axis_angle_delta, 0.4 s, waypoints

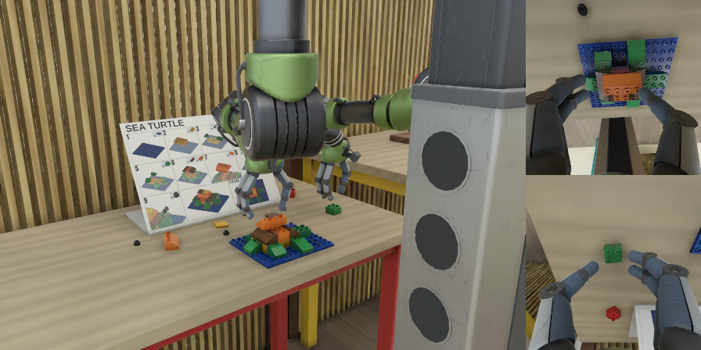R 530 -162 64, 0 0 -100, -31 95 0, 41, tips 0 -30 145, 12 29 147, -12 29 147. L 416 97 94, 0 0 -100, 4 -100 0, 72, tips 0 45 145, 12 -46 147, -12 -43 146. Base. Camera -451 475 438, 88 -38 -27, -40 -92 -1

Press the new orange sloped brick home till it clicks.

right position: 0.0 0.0 0.0; gripper: 4.2; thumb: 0.0 0.0 0.0; index: 0.0 0.0 0.0; middle: 0.0 0.0 0.0
left position: -0.4 3.2 -0.8; rotation: -0.50 0.02 -0.87 0.1; gripper: 7.3; thumb: 0.0 0.0 0.0; index: 0.0 0.1 0.0; middle: 0.0 -0.1 0.0
base: 0.0 0.0 0.0
